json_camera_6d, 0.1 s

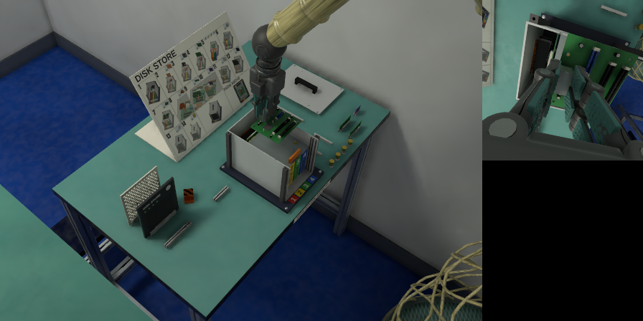R 67 -139 1367, -1 63 78, 77 50 -40, 17. Base. Camera 1187, 0 -64 -77
{"arm": {"position": [0.067, -0.139, 1.367], "rotation": [0.643, -0.593, 0.485, 0.766, 0.503, -0.401], "gripper": 0.017}, "base": [0.000, 0.000, 0.000]}

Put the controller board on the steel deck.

{"arm": {"position": [0.065, -0.105, 1.382], "rotation": [0.636, -0.593, 0.493, 0.771, 0.502, -0.392], "gripper": 0.000}, "base": [0.000, 0.000, 0.000]}
